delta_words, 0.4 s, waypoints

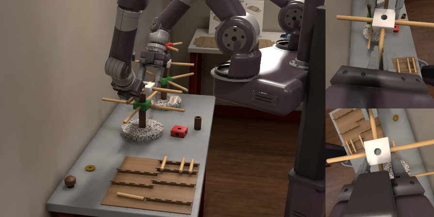R -47 509 1471, -19 87 -46, -93 -1 37, 57. L -91 511 1357, 16 67 72, 92 16 -36, 11. Base. Camera 763, 0 38 93, 100 -1 0

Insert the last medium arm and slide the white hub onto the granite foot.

R left 1 near 4 tipaway 0 close 10 L right 2 away 6 tipaway 1 close 11 B500500500
